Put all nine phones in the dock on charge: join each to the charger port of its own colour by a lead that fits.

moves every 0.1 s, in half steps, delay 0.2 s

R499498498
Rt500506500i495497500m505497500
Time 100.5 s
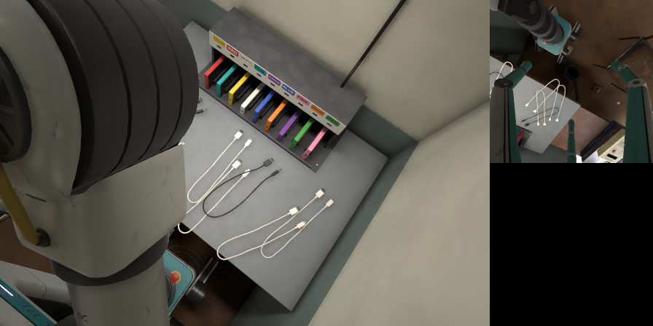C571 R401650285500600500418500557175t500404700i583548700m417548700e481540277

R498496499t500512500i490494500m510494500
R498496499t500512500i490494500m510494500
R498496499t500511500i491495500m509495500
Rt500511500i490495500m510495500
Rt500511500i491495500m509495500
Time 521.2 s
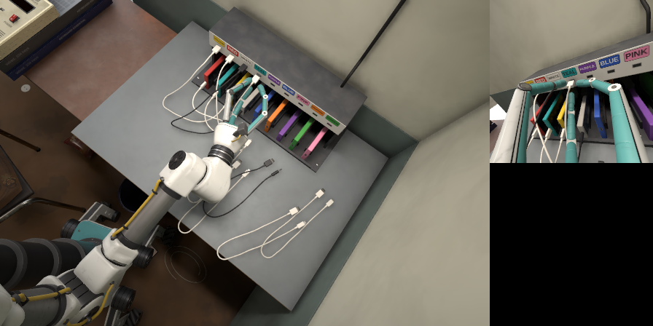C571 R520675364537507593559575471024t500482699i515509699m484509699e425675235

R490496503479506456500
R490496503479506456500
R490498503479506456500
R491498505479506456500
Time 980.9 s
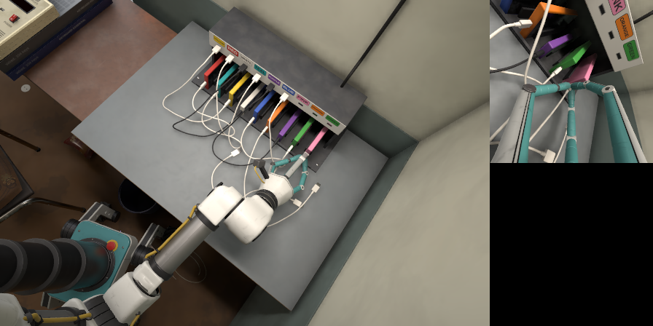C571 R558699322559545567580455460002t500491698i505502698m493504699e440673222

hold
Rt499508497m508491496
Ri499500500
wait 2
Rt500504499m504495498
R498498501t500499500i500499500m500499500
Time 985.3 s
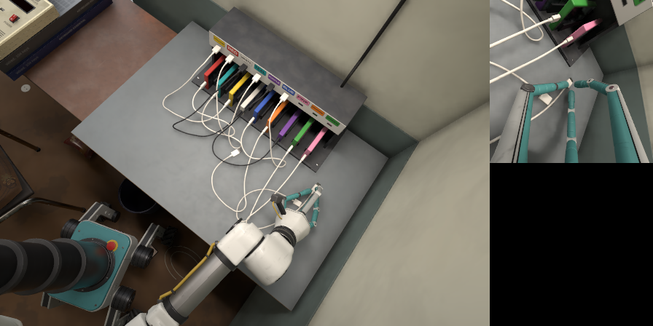C571 R566706299553556563584458466014t500487699i512507699m489507700e451665203

hold
hold
hold
R494498502
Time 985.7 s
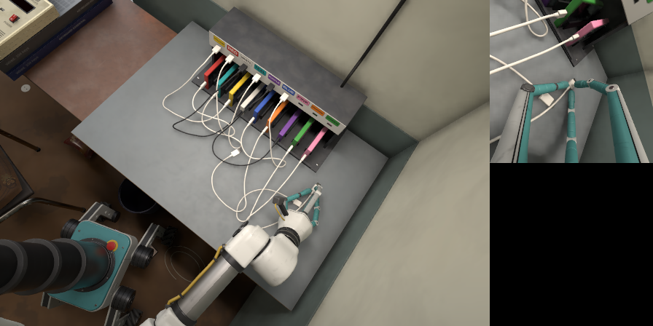C571 R567708300551556565585458469013t500488699i512507699m489507699e453664202

R492498502500502500500
Rt500498501
hold
R496500501m499499500
hold
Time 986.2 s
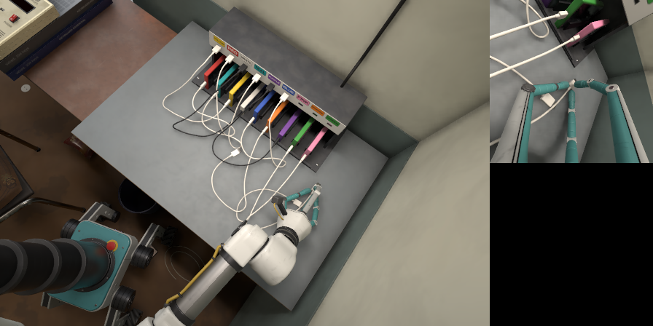C571 R566708300552556564585458468013t500488699i512507699m489507700e452664203

Rt500500501i498499500m501499500
Rt500503499i497498499m504497499
Rt500506498i492495497m508495497
R498500499t500506498m508495497
Rt500503499i496498499m504497498
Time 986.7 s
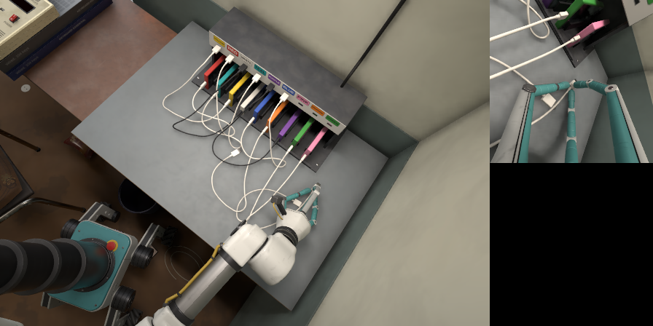C571 R566709300552556564585459468008t500490699i509505699m491505699e451664203

Rt500501500i500500501m502498500
hold
R498498501t500502500
Ri499499500m503498499
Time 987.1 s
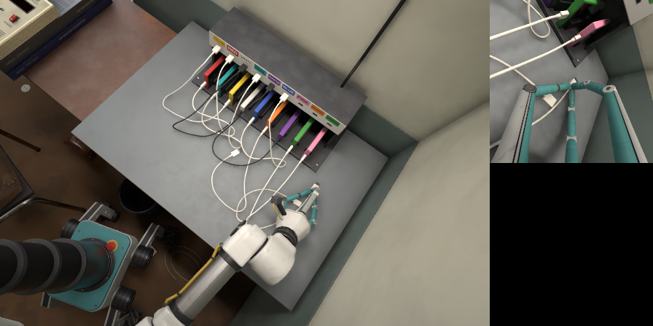C571 R566709300552556564585458468002t500492698i505503698m493504698e451664203

R498500501
Rt500503499
Ri498499499
hold
Rm504497499
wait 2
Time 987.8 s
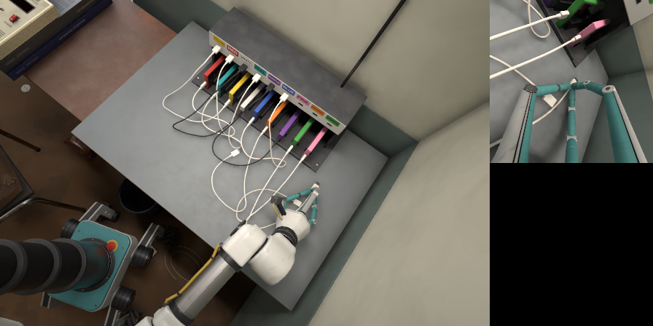C571 R566709300552556564585458468001t500493698i505503698m494505699e451664203

R498496499t500504499i497498499m505496498
R498494499i496498499m506495497
R498490501i497498499m505496498
R498486501t500503500i499499500m504497499
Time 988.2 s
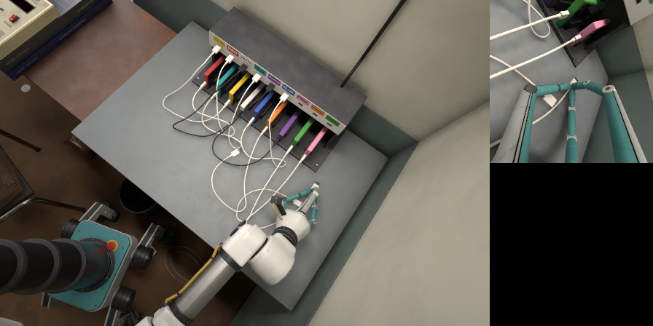C571 R566709300552556564585458468001t500493698i505503698m494505699e451664203

R498484501
R498482501t500503499i498499499m504496498
R498482501t500504499m505496498
R498480501
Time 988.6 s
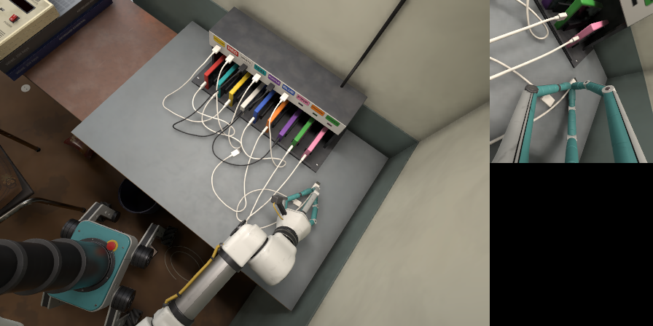C571 R566707300552556564585458468001t500493699i505503698m494505699e451664203

R498478501
R498478501
R498482499
hold
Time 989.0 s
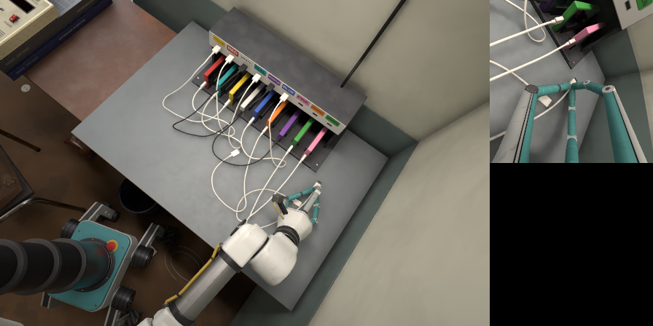C571 R566705300552556564585458468001t500493699i505503698m494505699e452664202

hold
hold
hold
R496482501
R492464500502500499500
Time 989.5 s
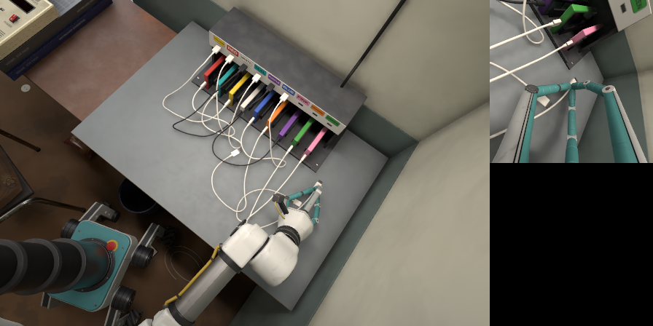C571 R566703300552556564585458468001t500493699i505503698m494505699e452664202

R485438505
R478422509
R467412516502502499500
R457414525
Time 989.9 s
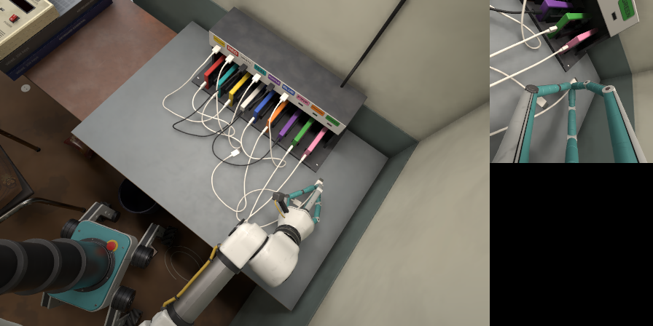C571 R565698300552556565585459468001t500493699i505503698m494505699e452664201

R450418536504502499500
R446426545
R443434554503500497500
R443442563
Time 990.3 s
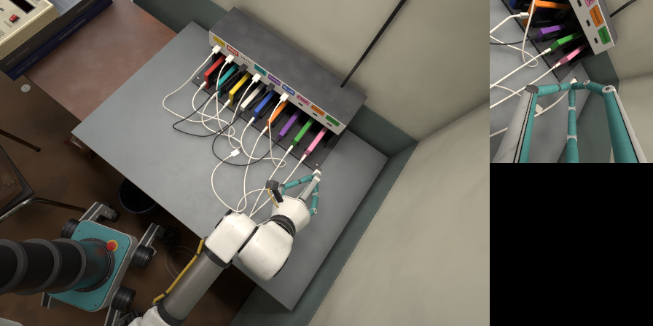C571 R558683306553555565585459466001t500493699i505503698m494505699e449665204

R441452569
R445458575504500499500e495518554
R449468582
R455474586504500499500
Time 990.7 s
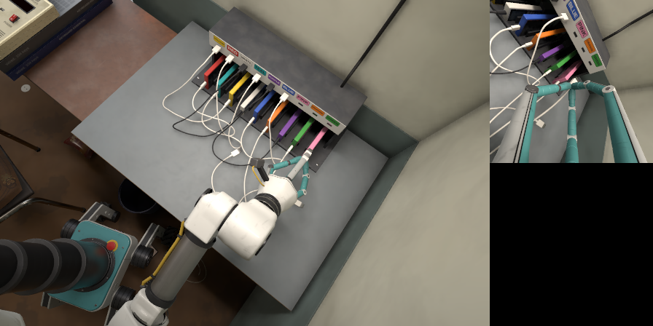C571 R550676315553554565584458466001t500493699i505503698m494505699e447668209

R463482592
R471490594
R485496584502500499500
R496498570
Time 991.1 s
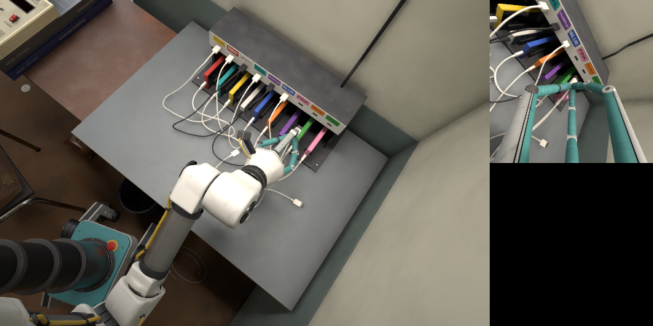C571 R544672331554553566584458465000t500493699i505503698m494505699e446672223

R503500553
R505502538502500499500
R504500522
hold
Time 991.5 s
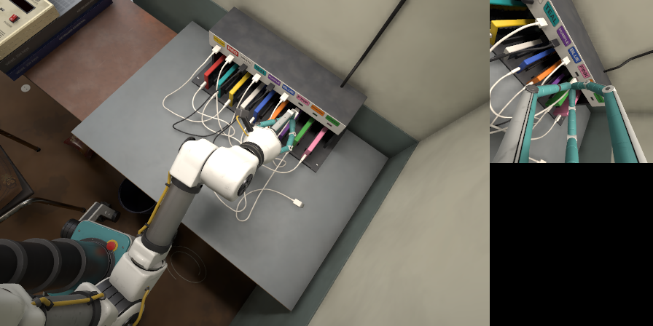C571 R544673341554552566584459465000t500493699i505503698m494505699e447672232

hold
hold
hold
R495498506494502495500
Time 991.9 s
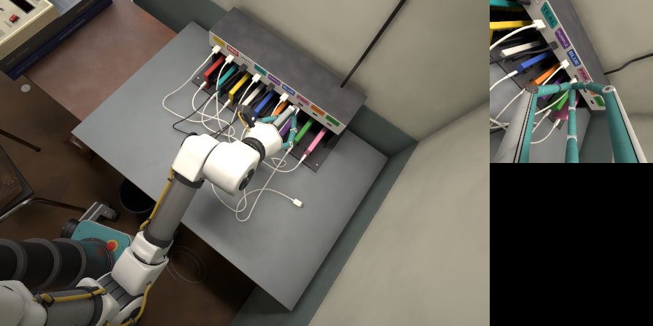C571 R544673342554552567584459464000t500493699i505503698m494505699e448672234

R495498512490506493500
R496498516487506491500
R498498515487506491500
R499498511490504495500
R500498506
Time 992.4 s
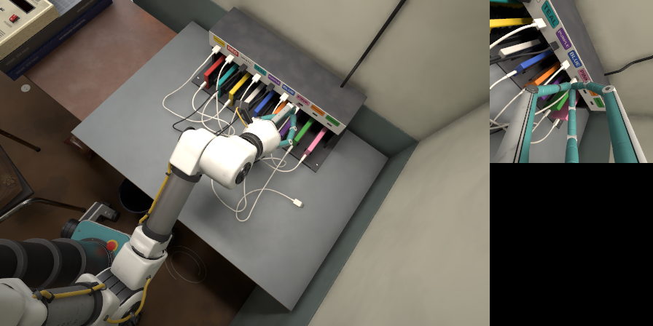C571 R544673344557553562581454465000t500493699i505503698m494505699e447673238

hold
hold
hold
hold
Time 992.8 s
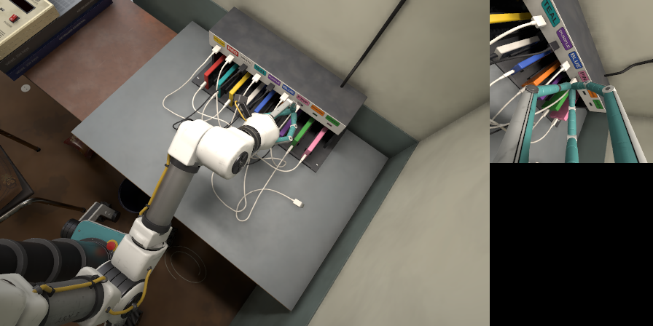C571 R545674345559554560580452465000t500493699i505503698m494505699e447673240

hold
R499496496
R501498496
hold
R501500496
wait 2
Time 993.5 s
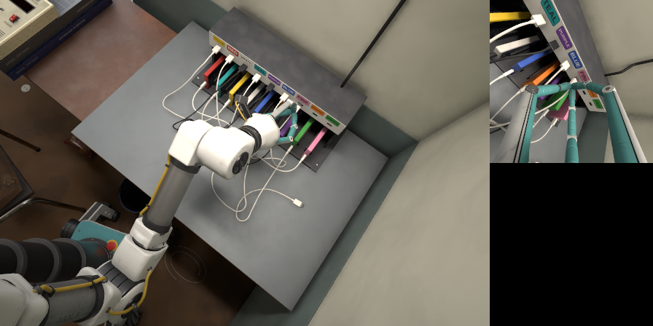C571 R545674344559554560580452465000t500493699i505503698m494505699e448673239

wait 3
R498498499
R499498498
R500500500
R502500499
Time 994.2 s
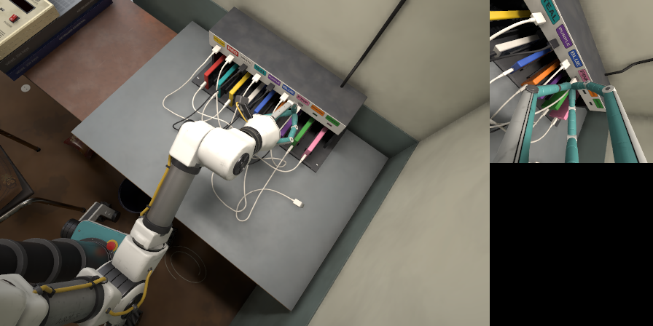C571 R546674344559554560580452465000t500493699i505503698m494505699e448673239

Rt500503499i497498499
R502498501
Rt500504500i498499501m503497500
hold
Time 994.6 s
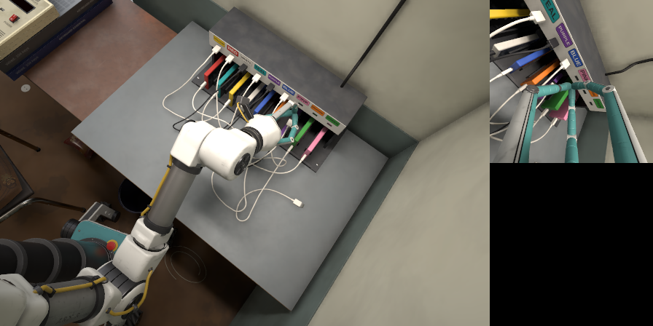C571 R546674344559554560580452465000t500494699i505503698m495504699e448673239

Ri497498501
Rt500503499i498498499
R493498492t500501499i499499499m502498499
R488500481502496501500t500497499i502501499m498500499
R483510463506494505500t500493499i505503499m494503499
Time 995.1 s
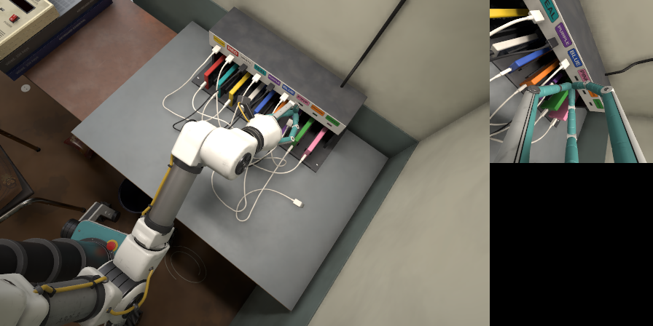C571 R546674344559554560580452465000t500494700i506503700m495504700e448673239

R482520447508490506500t500493500i505503500
R486524444508490506500
R492524450508490506500m498501500
R494520464
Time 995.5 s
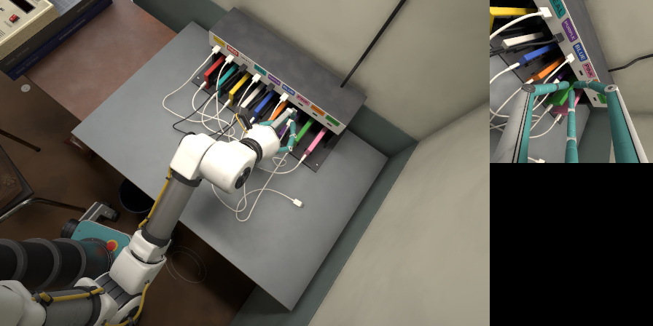C571 R544677338555554564583455467012t500487700i511506699m489506699e446673230

R497514476505496503500
R496508487
hold
hold
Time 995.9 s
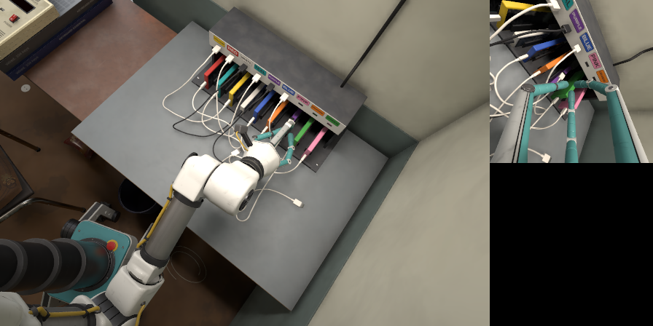C571 R543680334552553567585457468013t500487700i511506699m488507699e445672224

hold
hold
R498496499
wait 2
R498502499
R496510501500498500500
R494522502502496499500
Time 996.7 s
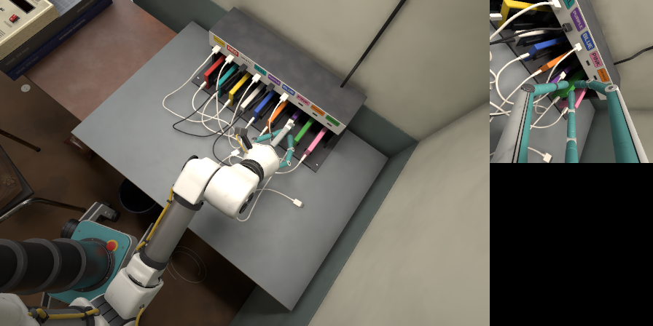C571 R543681333552553567585458468013t500487700i511506699m488507699e445672223

R495530504502494499500
R495536504501494498500
R497538503501494498500
R497538503501494498500
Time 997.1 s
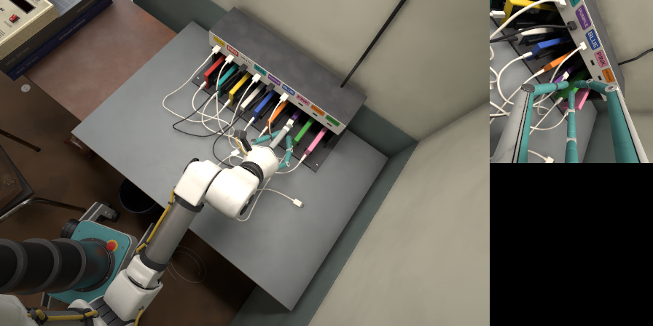C571 R543685334550552569585458470013t500487700i511506699m488507699e444672222

R497540503504494499500
R497538503504492499500
R497538503
R497530503501494498500
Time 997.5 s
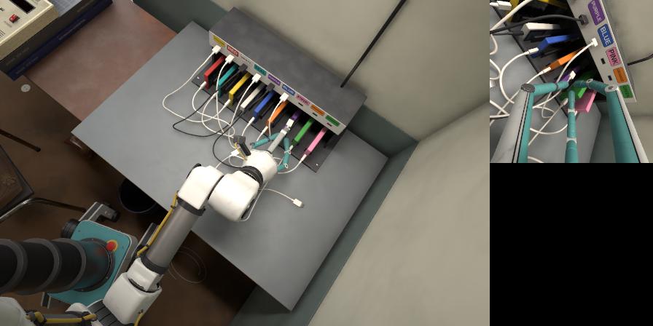C571 R543692335548551571586457473013t500487700i511506699m488507699e444672220

R499522502
R498512501
hold
hold
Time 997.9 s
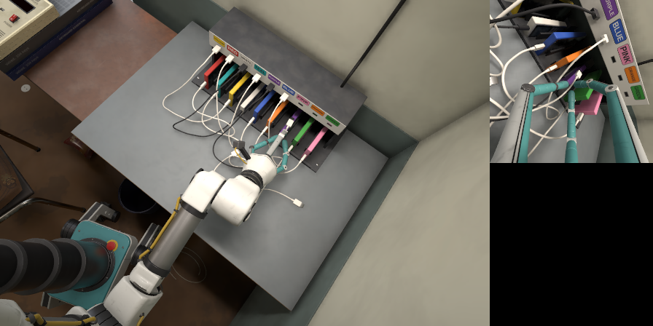C571 R543696335547550573586457474013t500487700i511506699m488507699e444671219

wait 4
Rt500502499i498499499m502499499
R496498501t500506498i493496498m507496498
Rt500505500i497498500m504498500
R496498501501498502500t500499501i502501501m498501501
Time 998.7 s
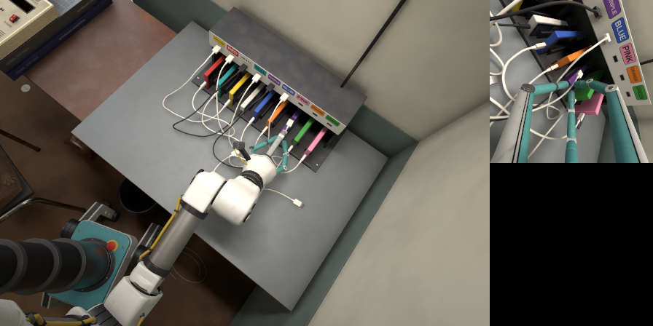C571 R543697335547550573586456475013t500487699i511506699m489507699e444671219

R498498499t500502499i497498499m503498499
Rt500508497i489494496m510494496
Ri489494496
hold
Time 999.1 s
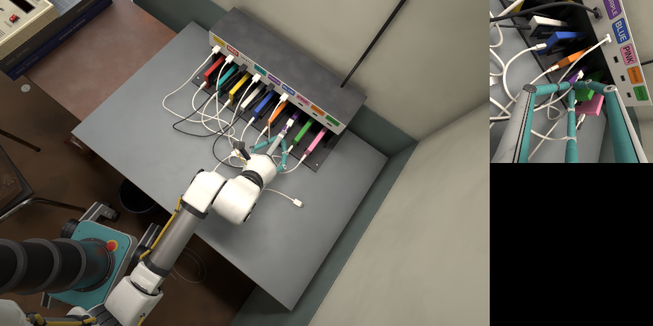C571 R542697336546550573587457475003t500492698i507504698m493504698e445671218

hold
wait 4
R495496497502502499500
R491496497502506499500
R486496494500508500500
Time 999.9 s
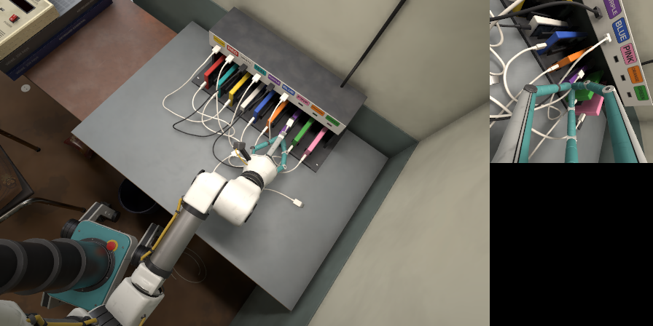C571 R542697336546550573587457475001t500493698i505503698m494504698e445671218

R483496492499510498500
R480498489499512498500
R478498488500512500500
R480496489500512500500
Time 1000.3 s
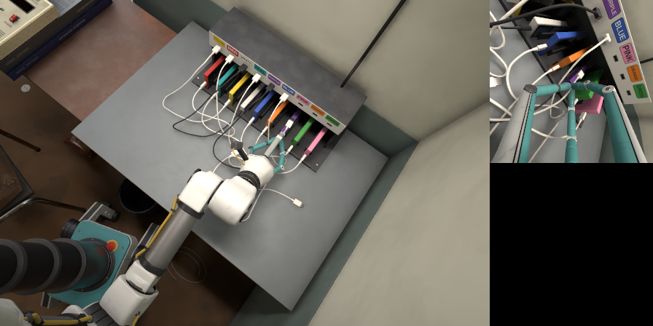C571 R541697335549550572586457472001t500493698i505503698m494504698e439673220

R483496491
R490498493500506500500
hold
hold
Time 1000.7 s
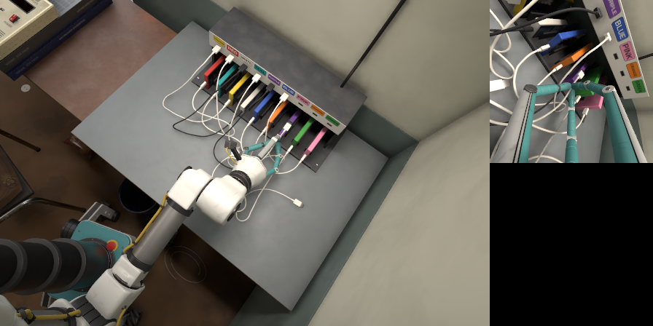C571 R538697333553550569584457467001t500493698i505503698m494504698e432674223

hold
R498496501
hold
hold
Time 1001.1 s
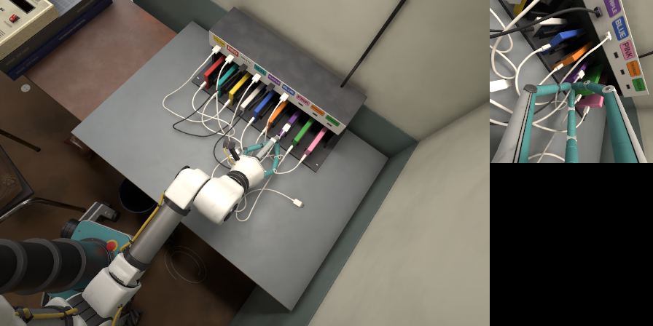C571 R538697332553550568584457466001t500493698i505503698m494504698e432674223

hold
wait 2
R493496498500502500500t500508498i490494496m511494496
R488496495500504500500t500508497i489493495m511493495
R483496492500506500500
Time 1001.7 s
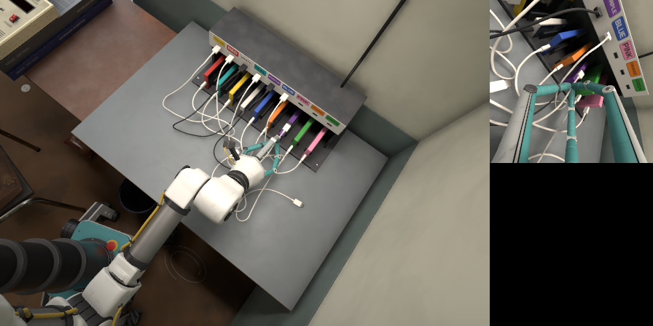C571 R538697333553550568584457466001t500493698i505503698m494504698e431674224

R480496489499506498500t500509497i488493495m512493495
R478498488499506498500
R480498487499506498500e476500497
R484498488e484500494
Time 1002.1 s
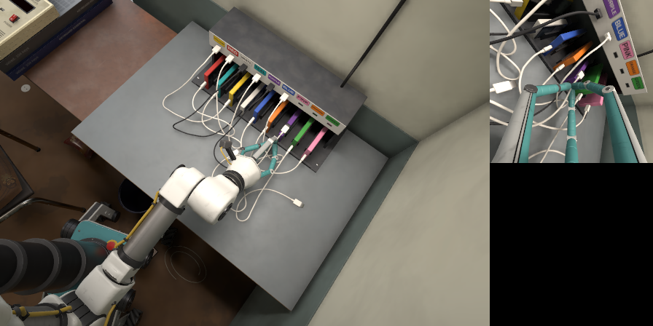C571 R536696331556550566582457463000t500494698i505504698m496504698e427674225

R487498491
R492498494
hold
hold
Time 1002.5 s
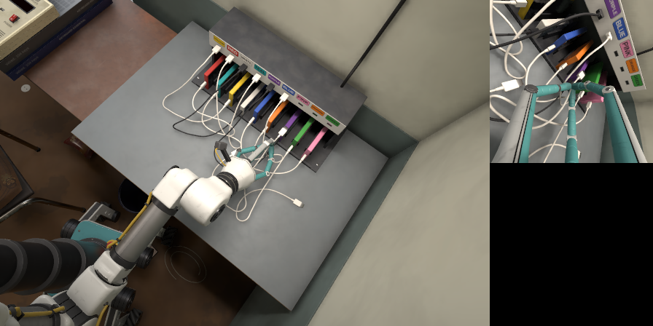C571 R534697330557550565582457462000t500494698i505504698m496504698e424674224

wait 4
Rt500507497i490493495m509494496
Rt500503499i495496498m504497499
Rt500498501i502500500m498500501
Rt500496501i504501501m496501501
R498498501502500499500t500496501i504502501m496501501
R501498504505500496500m497501501
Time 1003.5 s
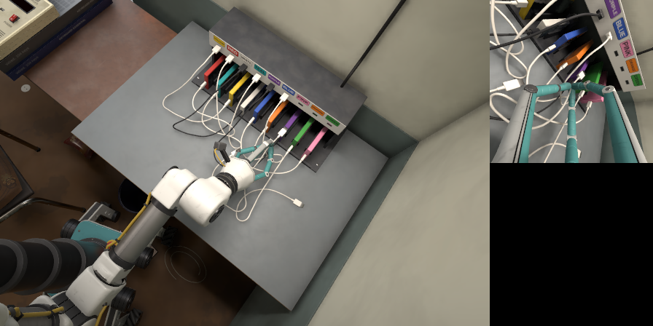C571 R534697330557550565582457462002t500492699i506504699m494504699e424674224

R504500507508500493500t500499500
R510502512512500490500m500500501
R513502515514500490500m501500500
R513504517515500487500
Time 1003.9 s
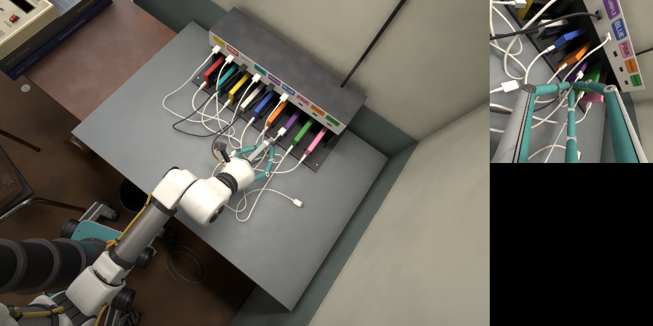C571 R535697331558547566581456461008t500489699i509505699m491505700e423674224

R510502514512500490500
Rt500501500
R501498504
R499498502501500498500
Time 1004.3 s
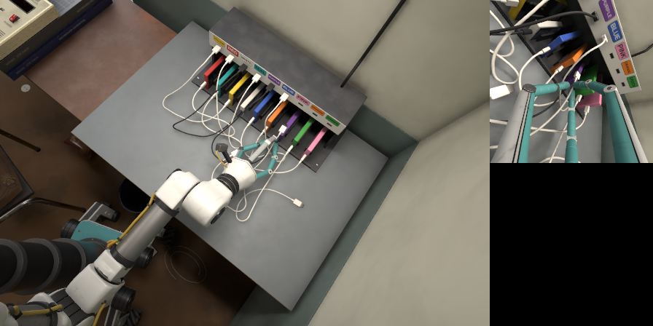C571 R537697333561539569578454457008t500489699i509505699m491505700e422674226

R498496501
hold
hold
hold
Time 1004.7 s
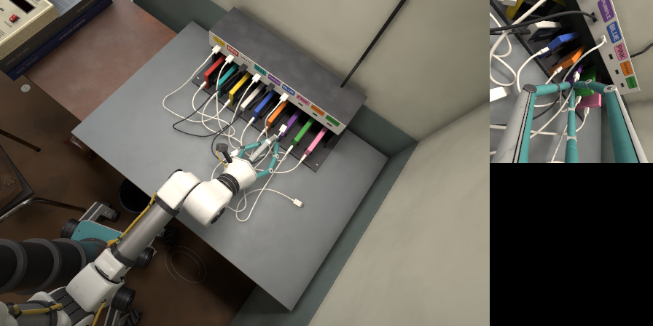C571 R537697334561538570578454457007t500490699i509505699m491505700e422674226

R503496497500492500500t500502501i498499500m503498500
R507496496500486500500t500504501i496497500m505497500
R507496494500486500500t500505500m505497500
Rt500506500i495497500m505497500
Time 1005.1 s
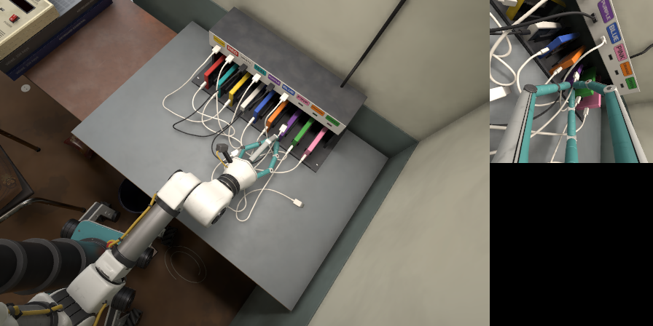C571 R538697334559538572579454459003t500492700i508504700m493504700e425674223

Rt500506499i494497499m506497499
Rt500507499i493497499m507496499
R495496497i492496498
R494496493i491495498m504498498
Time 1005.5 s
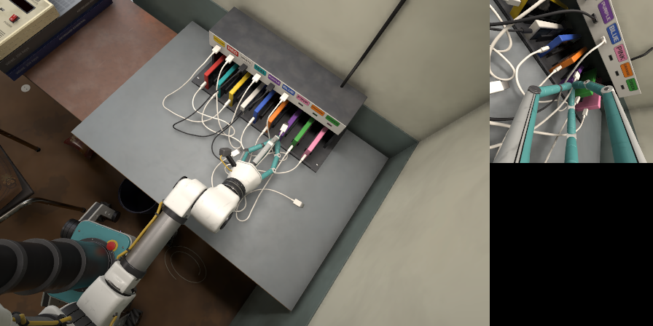C571 R538697333556538574580454462001t500495701i507504701m494504701e429673219

R492496488t500508497i490495496m510494496
R491498482t500512495i485491493m515491493
R491498482t500516493i480489490m520488490
R491498484i481489491m519488491
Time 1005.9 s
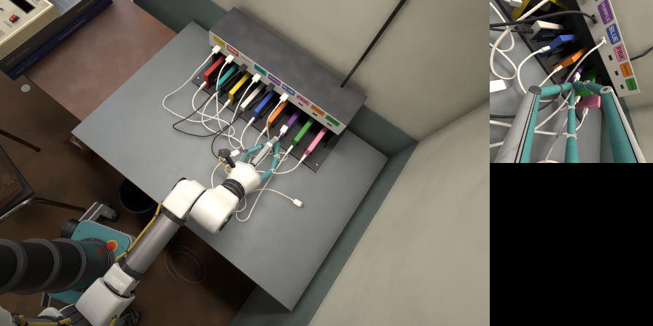C571 R538697332556538574580454463000t500495701i507504702m494504702e429673218

R493498490
R494496493
Rt500509496i487493494m513492494
Rt500498498i498499497m502498497
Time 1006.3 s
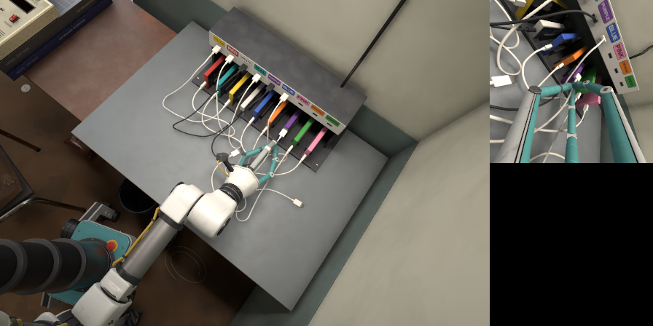C571 R536697330556538574580454463000t500496700i506504701m495504701e428673216

R498498499t500491499i505503498m494502498
Rt500491500i506504499m493503499
Ri506504500m493504500
Rt500498500i503502500m497502500
